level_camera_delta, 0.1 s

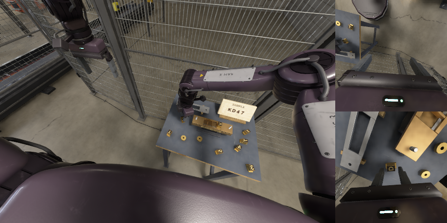R 96 572 360, 0 100 0, 28 0 -96, 40. L -270 285 393, 0 100 0, -98 0 19, 110. Base. Camera 622, 0 82 57, 100 0 0

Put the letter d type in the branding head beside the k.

R500502500 L500500500 B500500500
